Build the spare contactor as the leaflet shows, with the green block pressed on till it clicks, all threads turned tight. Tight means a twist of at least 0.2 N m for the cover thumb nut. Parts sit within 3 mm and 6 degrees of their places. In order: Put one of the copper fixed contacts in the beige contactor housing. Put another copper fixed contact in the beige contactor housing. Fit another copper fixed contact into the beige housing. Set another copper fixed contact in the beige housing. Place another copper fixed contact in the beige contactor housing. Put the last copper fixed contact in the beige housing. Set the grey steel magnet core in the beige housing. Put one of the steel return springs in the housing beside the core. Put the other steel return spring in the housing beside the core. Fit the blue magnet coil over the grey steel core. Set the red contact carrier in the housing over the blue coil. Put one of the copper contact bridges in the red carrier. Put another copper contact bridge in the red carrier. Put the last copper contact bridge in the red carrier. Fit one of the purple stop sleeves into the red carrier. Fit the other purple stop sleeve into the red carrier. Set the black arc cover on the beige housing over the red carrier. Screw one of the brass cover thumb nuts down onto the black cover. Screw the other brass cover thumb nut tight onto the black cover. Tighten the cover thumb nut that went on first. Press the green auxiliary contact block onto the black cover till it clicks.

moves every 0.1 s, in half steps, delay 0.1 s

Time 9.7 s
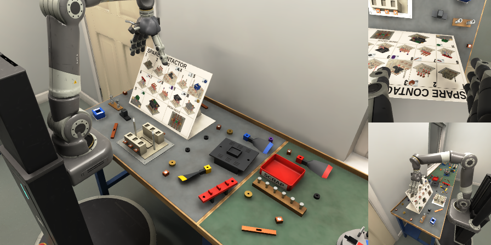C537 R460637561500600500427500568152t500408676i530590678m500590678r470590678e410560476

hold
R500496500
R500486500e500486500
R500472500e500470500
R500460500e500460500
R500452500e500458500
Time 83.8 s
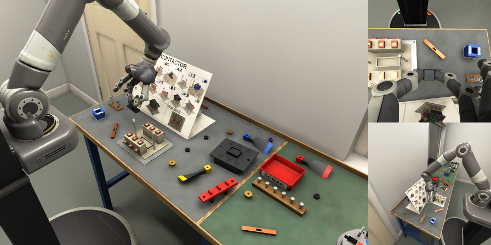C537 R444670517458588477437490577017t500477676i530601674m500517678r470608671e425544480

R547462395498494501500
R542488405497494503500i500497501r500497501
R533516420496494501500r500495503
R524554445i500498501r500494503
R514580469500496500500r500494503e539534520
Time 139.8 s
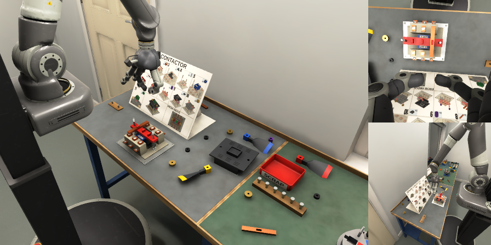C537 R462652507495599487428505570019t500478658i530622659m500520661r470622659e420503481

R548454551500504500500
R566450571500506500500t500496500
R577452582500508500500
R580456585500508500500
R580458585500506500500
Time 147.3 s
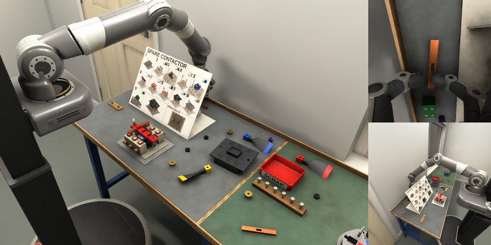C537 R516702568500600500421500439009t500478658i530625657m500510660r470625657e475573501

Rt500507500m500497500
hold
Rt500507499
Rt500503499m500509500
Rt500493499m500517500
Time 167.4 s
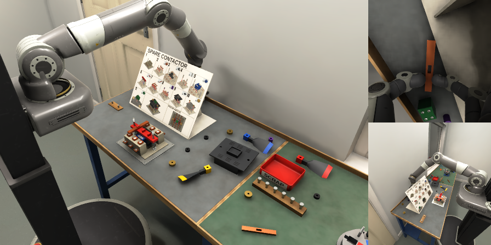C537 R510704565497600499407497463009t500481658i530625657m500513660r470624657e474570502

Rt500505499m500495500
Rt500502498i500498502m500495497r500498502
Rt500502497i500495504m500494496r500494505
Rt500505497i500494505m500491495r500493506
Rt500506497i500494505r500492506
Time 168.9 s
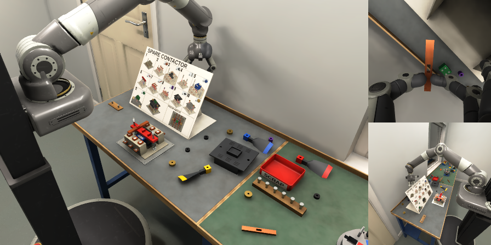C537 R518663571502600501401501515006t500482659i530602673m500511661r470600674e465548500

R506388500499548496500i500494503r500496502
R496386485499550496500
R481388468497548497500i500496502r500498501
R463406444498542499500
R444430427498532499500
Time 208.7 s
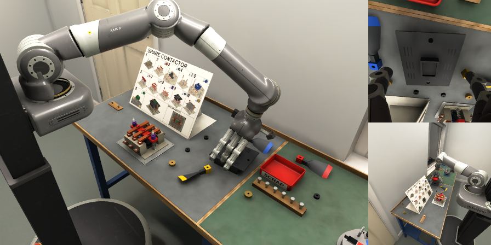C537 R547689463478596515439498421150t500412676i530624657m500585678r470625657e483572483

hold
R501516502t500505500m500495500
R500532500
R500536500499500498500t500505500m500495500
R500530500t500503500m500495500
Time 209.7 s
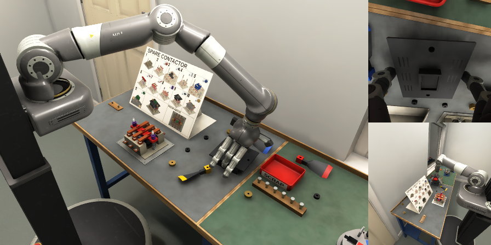C537 R547698463479597515439499421129t500420676i530624657m500573678r470625657e484578483

Rt500504499m500499500
Rt500504500m500501500
Rt500502501m500494501
Rt500510502i500497503m500481501r500495505
Rt500518503i500495505m500469501r500493506
R500498500t500521503i500492506m500467500r500493506
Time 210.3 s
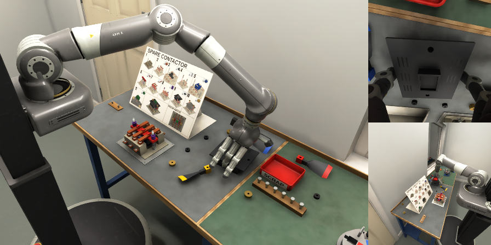C537 R547698462480597515439499421121t500424676i530623658m500568678r470623659e484578483

R496484501t500523502i500492506m500466499r500492506
R488468503i500492506r500492506
R461456509500502500500i500492505r500492506
R431454513i500492505r500492505
R407452518500502500500i500492505r500492505
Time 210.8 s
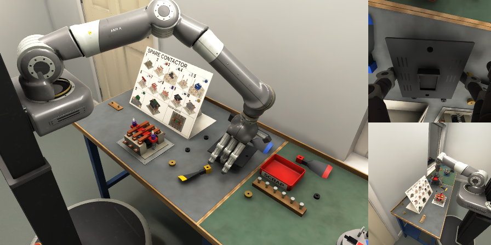C537 R544692463480597515439499421120t500425676i530612666m500568678r470612667e482571486

R393452520501504502500i500492505r500493504
R388450522i500492504r500493504
R390450523499502502500i500492504
R390450523499502502500i500493504r500496502e429426537
R390450523499502502500
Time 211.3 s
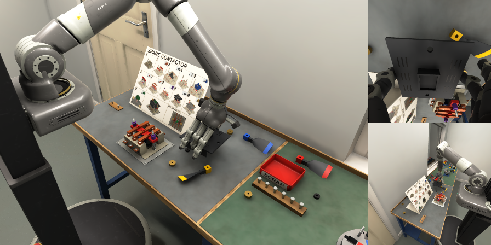C537 R515679469481597516436500423120t500425676i530600673m500568678r470601674e466546497

R390452521499502502500i500497502r500497501
R390460521501504502500
R394476524501506502500r500497501
R400488528499506502500
R401498539499506504500
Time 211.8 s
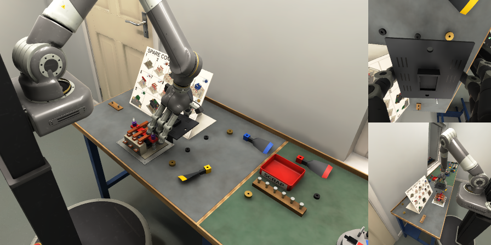C537 R482668476482597516433500426120t500425676i530595676m500568678r470596676e441525503

R401504545501504502500
R410506540501504502500
R424506534
R451516524501502502500
R471524515
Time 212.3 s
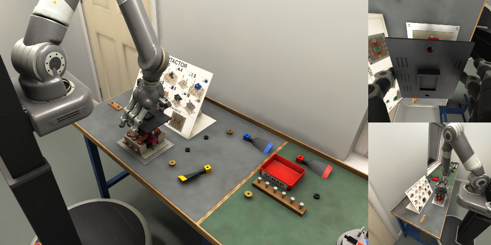C537 R458670486482597517430499428120t500425676i530595676m500568678r470596676e429519506

R487530506
R496530501500500500500
R502518499
hold
hold
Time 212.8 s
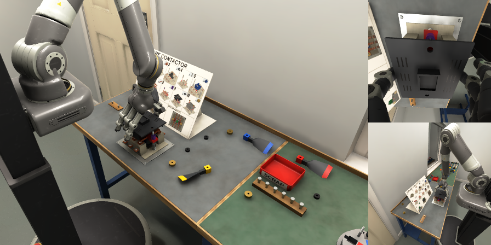C537 R456676487482597517430499429120t500425676i530595676m500568678r470596676e433524509

hold
R498502499
R498504499
R499506498
R502510499
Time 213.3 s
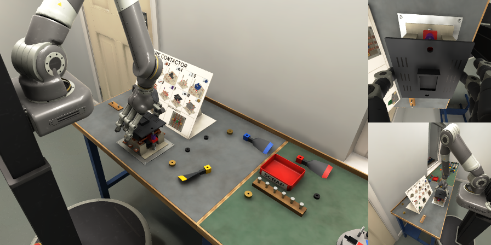C537 R456677487482597517430499429120t500425676i530595676m500568678r470596676e433524509

R500512500499500502500
R500510500
R500504500500500500500
hold
hold
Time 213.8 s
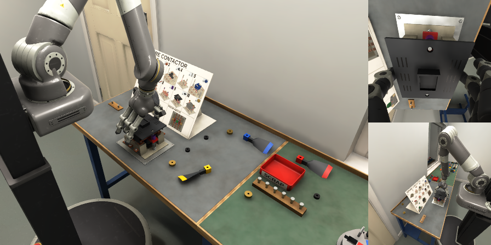C537 R456679487481597517430498429120t500425676i530595676m500568678r470596676e435527511

hold
R500516500
R500528500
R500520500
hold
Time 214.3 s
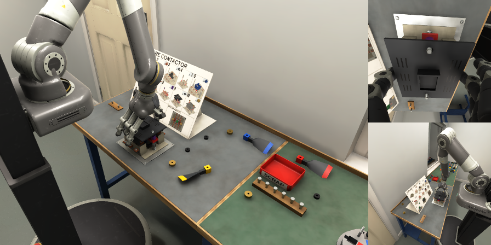C537 R456683487481597517430498429120t500425676i530595676m500568678r470596676e438530512

hold
hold
R500502500t500517502m500474500r500499500
Rt500506501m500491501
Rt500499500m500501500r500501500
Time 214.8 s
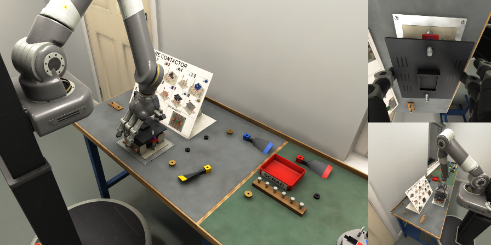C537 R456684487481597517430498429120t500425676i530595676m500568678r470595676e438530512

Rt500498500m500502500r500501500
Rt500497500m500503500
R500496500t500496500m500504500
R500480500t500493500i500514492m500510500r500514492
R500464500t500495500i500519489r500517490
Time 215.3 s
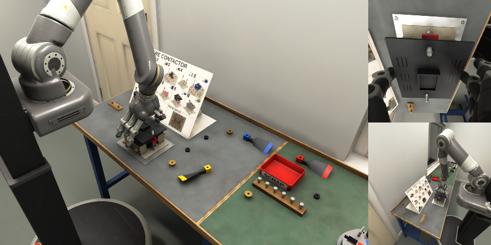C537 R456683487481597517430498429128t500421676i530595676m500572678r470596676e438530512

R499460498t500499500i500523485r500516490
R499468498i500517488r500514490
R500482500i500511492r500511492
Ri500506495r500509494
Rr500506495
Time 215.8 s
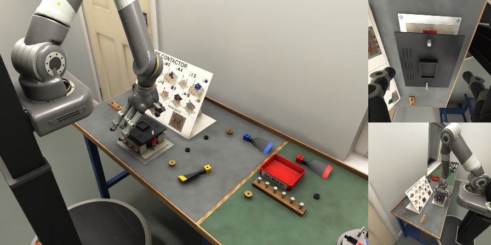C537 R456675487481597517430499429140t500417676i530623658m500580678r470620661e432523508

hold
R500496500500498500500t500504500i500501499m500497500
R501474504500492500500t500512500m500489500
R501448510500484500500m500489500
R503430526499460498500t500509500m500489500
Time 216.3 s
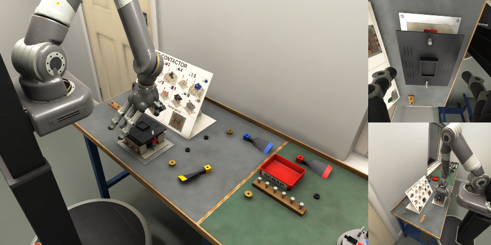C537 R456673487481597516432498427131t500422676i530624657m500576678r470624657e430521507

R507424540499434496500t500505500m500489500
R510430551497420497500t500504500m500489500
R509440560497418497500t500506500m500489500
R508446571499418496500t500508500m500489500
R506446579501418496500t500509500m500489500
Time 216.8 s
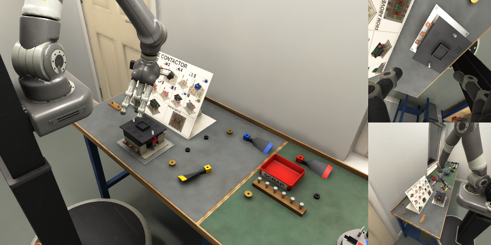C537 R458654498478598502484499401103t500432676i530624657m500559678r470624657e411509499

R507444590501418496500t500509500m500488500
R507444596501418498500t500508500m500488500e471494500
R508446600501418498500t500508500m500488500
R508448602503418497500t500509500m500495500
R510452599506420498500t500509500m500495500
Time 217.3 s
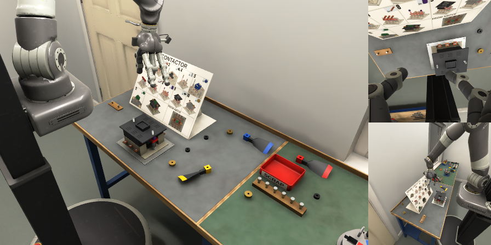C537 R459638523486598488559498420074t500444676i530624657m500541678r470624657e402506497

R510456595504420499500t500511500
R513462588504420499500t500512500m500497500
R513470582506420498500t500501499m500496499
R513476573506420500500t500507498i500496503m500487497r500496503
R511482570504420501500t500502500i500501500m500499500r500501500
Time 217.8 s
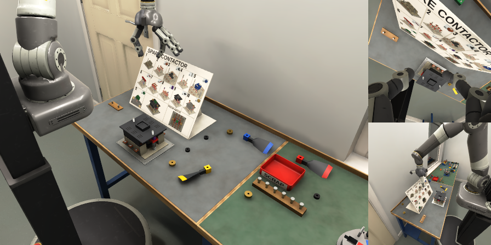C537 R463627548499599486599499486056t500457676i530624657m500536678r470624657e402507500

R514488565504420501500t500510499i500498502m500491498r500498502
R515494560505418503500t500503500i500502498m500506501r500502499
R514498556505418503500t500502500i500501499
R515500554505420503500
R515504552505420503500e523514514
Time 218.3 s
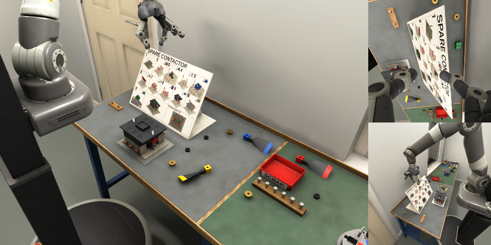C537 R466624566506599492580500560047t500463675i530623658m500532677r470625657e407510503

R517506551505420505500e525516516
R516508549504420505500
R518512547501420504500
R515514546501420504500
R516516548501418504500
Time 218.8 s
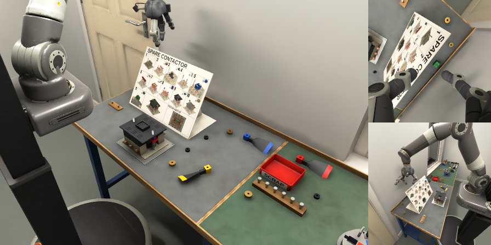C537 R471626580505600499514500599049t500462675i530624657m500535678r470625657e415515508

R517520545501420504500
R515522544499424504500
R515526546499424504500
R516530548499420502500
R516538548500418500500
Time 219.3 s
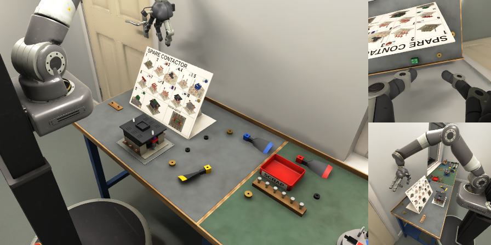C537 R475633595500600500435500576050t500462676i530624657m500535678r470625657e430529516

R516548549500420500500
R515564552500422500500
R512582551502430499500
R508600541502458499500
R500608529502490499500
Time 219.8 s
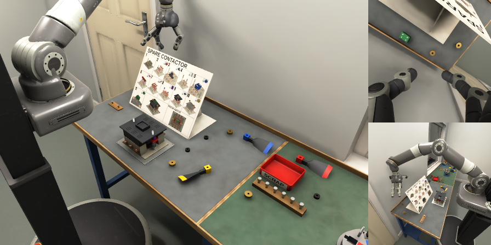C537 R479650608500600499401500516050t500462676i530624657m500535678r470625657e439549527

R494606516502518499500
R491600507502536499500
R491588496501546498500
R490580493501550498500
R488576493502552499500e486528516
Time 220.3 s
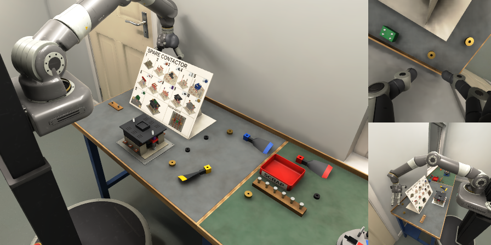C537 R478676611500600499407500536050t500462676i530624657m500535678r470625657e439562532

R489574491502550499500
R494558493502536499500
R496540495502518499500
R499518498502506499500
R499506498500502500500
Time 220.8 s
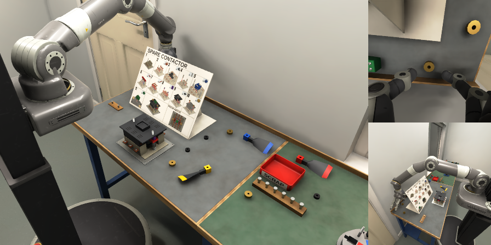C537 R475693610500600500426500568050t500462676i530624657m500535678r470625657e437570536

hold
hold
R500510500t500503500m500496500
R499522498t500504500
R499528498t500504500m500496500
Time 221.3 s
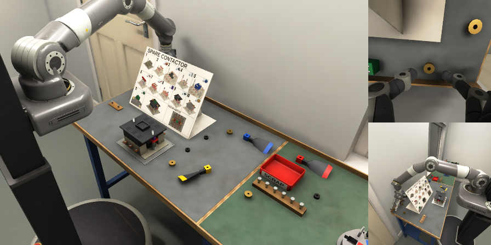C537 R475695609500600500427500568047t500463676i530624657m500533678r470625657e437572536

R499524498t500504500m500496500
R498518499t500504500m500496500
R500510500t500504500m500496500
R500506500t500504500m500496500
Rt500504500m500496500
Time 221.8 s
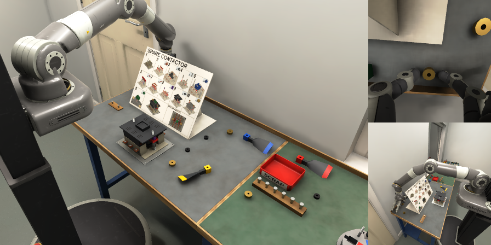C537 R475700609500600500427500568036t500469675i530624657m500528678r470625657e438575537

Rt500504500m500496500
Rt500504500m500496500
Rt500504500m500496500
Rt500504500m500496500
Rt500499500m500500501
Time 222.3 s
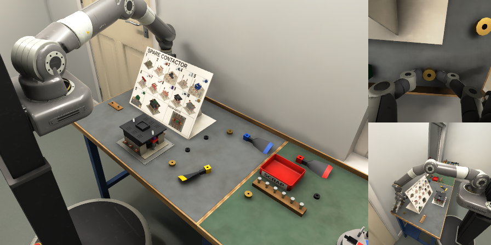C537 R475701609500600500427500568025t500474675i530624657m500522678r470625657e438575537

Rt500503499i500499501m500494498r500499501
R500496500t500507498i500494505m500488496r500495504
R501476504t500511496i500493506m500483493r500491507
R503450510i500492506m500485494
R503422518500498500500t500512496i500492506m500484494r500492506
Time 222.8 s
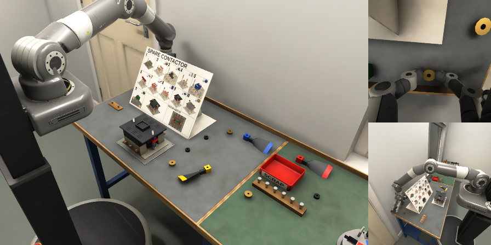C537 R475699609500600500427500568021t500475675i530620661m500520677r470620661e438574537

R505406524t500511497i500492506r500492506
R503406524i500492505r500492505
R501418518i500492505r500492505
R499422513i500492505r500492505
R497418511i500492505r500492505
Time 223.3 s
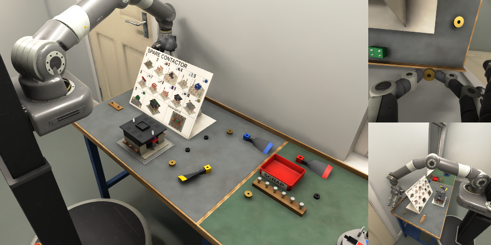C537 R476676615500600500426500568021t500476675i530608669m500520677r470608669e436564535

R490400503i500492504r500492504
R485384490i500493504
R476380467i500494503r500496502
R466388445r500496501
R458406427
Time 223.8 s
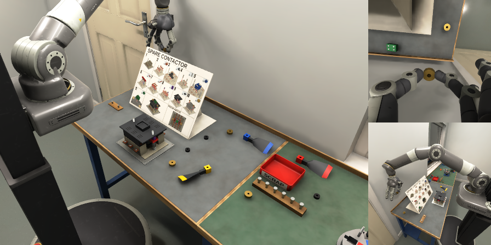C537 R472647613500600501426500567021t500476675i530597676m500520677r470598675e431546529

R454426413498502501500
R453442401498504501500e455404423
R451452393e454412419
R449462386498504501500e456420413
R451470381498506501500e458430410
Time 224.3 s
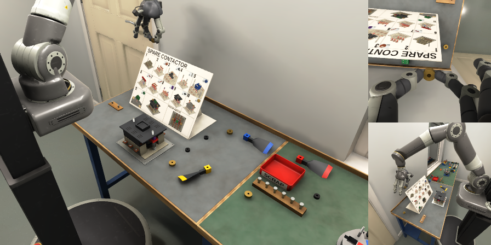C537 R459626586501600501427500569021t500476675i530595676m500520677r470594676e417512502

R455480378497506503500e457440408
R458486375497508503500
R461496372498510501500
R467504370498510501500
R482516370496514501500
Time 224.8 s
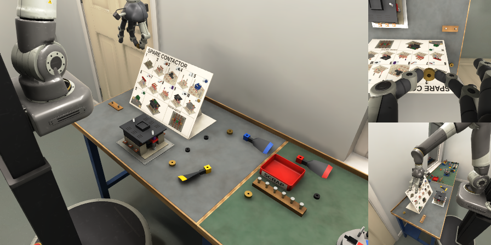C537 R448622555501600501432499573021t500476675i530595676m500520677r470594676e408500481

R499528373496518501500
R520546382499524502500
R540558393499528502500
R560564404498530501500
R573566413498530499500
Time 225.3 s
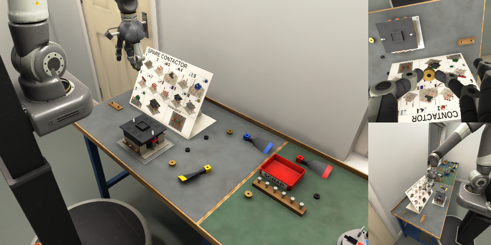C537 R450632522500600501447499585021t500476675i530595676m500520677r470594676e403496466

R577560412498532499500
R576554408500532500500
R572556411500528500500
R566564417499524498500
R549574440499516498500
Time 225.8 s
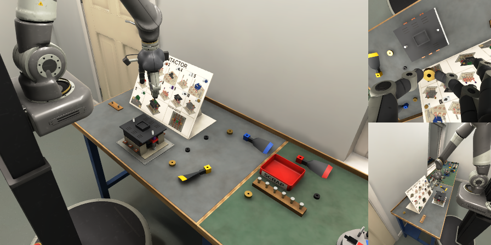C537 R470648497499600501474499597021t500476675i530595676m500520677r470594676e418500472

R531576464499510498500
R516562483
R505544495499502498500
R500522500
hold
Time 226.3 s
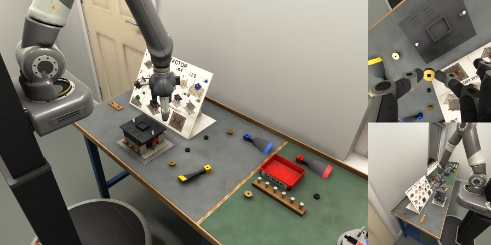C537 R479666488499600500484499599021t500476675i530595676m500520677r470594676e436508478

hold
hold
hold
B496500500
Rt500511496m500485495 B485500500
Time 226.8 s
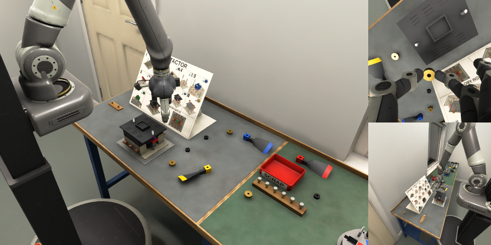C537 R479667488500600500483500599021t500476675i530595676m500520677r470594676e436509477

B471500500
B463500500
B467500500
B480500500
hold
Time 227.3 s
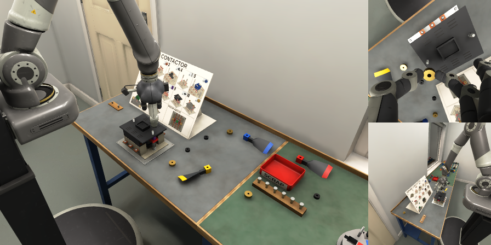C537 R467667477500600501483499599021t500476675i530595676m500520678r470594676e425509467

hold
hold
hold
hold
hold
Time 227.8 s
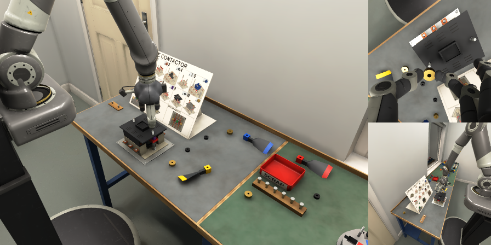C537 R467667477500600500483500599021t500476675i530595676m500520678r470594676e425509467

R500512500
R498522501
R499526502
R501524502
R500520500
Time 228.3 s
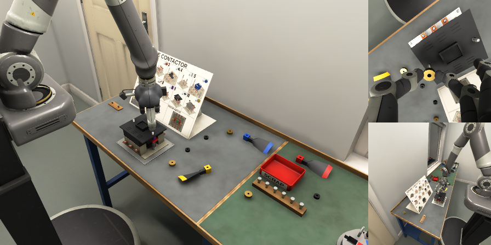C537 R467671478500600500483500599021t500476675i530595676m500520678r470594676e428511469

R500512500
R500510500
R500510500
hold
R500502500
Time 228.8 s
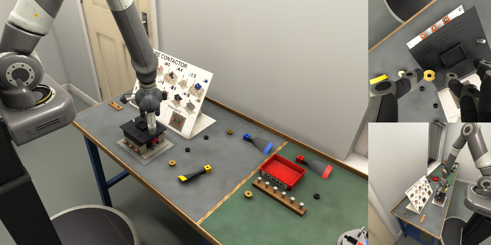C537 R467675478500600500483500599021t500476675i530595676m500520678r470594676e432514469

hold
hold
R500508500
R500514500
R500510500
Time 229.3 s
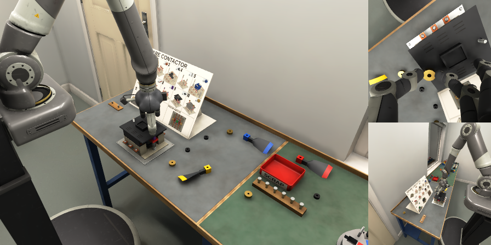C537 R466677477500600500483500599021t500476675i530595676m500520678r470594676e434515470

R501504502
hold
hold
R501504502498534501500
R501504502498568501500
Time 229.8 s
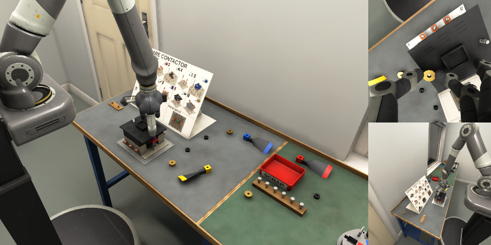C537 R466677477500600500494500600020t500476675i530595676m500520677r470594676e433515471

R501504502500588500500
R500504500500598500500
R500504500500602500500
R500504500500604500500e483510544
R500504500500604500500
